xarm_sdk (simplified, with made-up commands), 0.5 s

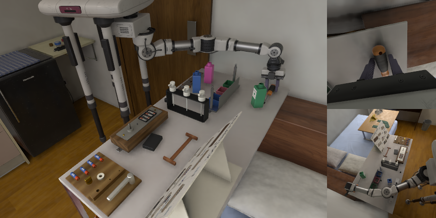R 949 137 9, 13 -5 -99, 97 -22 13, 39. Base. Camera 825 -1057 679, -35 73 -59, 92 38 -7
arm.set_servo_cartesian([948.9, 137.1, 8.8, 172.3, 1.2, 76.9])
arm.set_gripper_position(303)
base.move(0.0, 0.0, 0.0)

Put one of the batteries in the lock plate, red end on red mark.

arm.set_servo_cartesian([936.1, 136.4, 55.4, 172.2, 1.2, 76.9])
base.move(-0.1, -0.1, 0.0)
